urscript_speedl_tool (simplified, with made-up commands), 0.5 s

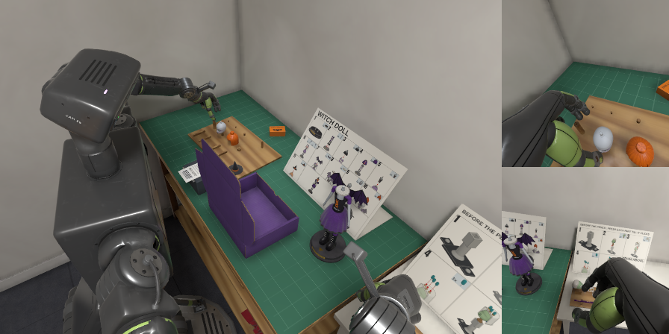R 231 610 306, -15 88 46, 94 -1 33, 17, tips 15 24 124, 16 69 126, 6 43 75, -10 40 66, -21 39 60. L -169 817 1253, 34 94 -6, -15 -1 -99, 61, tips 15 -9 125, 24 -84 126, 6 -84 126, -10 -40 66, -22 -39 60. Base. Camera 954, -1 68 74, 100 1 0

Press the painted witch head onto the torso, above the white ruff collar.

right: speedl(in_tool([0.000, 0.001, 0.001, 0.00, 0.00, 0.00]), a=5)
right: rq_move(211)
right: set_thumb([0.000, 0.000, 0.000])
right: set_index([0.000, 0.000, 0.000])
right: set_middle([0.000, 0.000, 0.000])
right: set_ring([0.000, 0.000, 0.000])
right: set_little([0.000, 0.000, 0.000])
left: speedl(in_tool([-0.013, -0.009, 0.047, 0.02, 0.00, -0.01]), a=5)
left: rq_move(94)
left: set_thumb([0.000, 0.000, 0.000])
left: set_index([0.000, 0.000, 0.000])
left: set_middle([0.000, 0.000, 0.000])
left: set_ring([0.000, 0.000, 0.000])
left: set_little([0.000, 0.000, 0.000])
set_base([0.000, 0.000, 0.000])
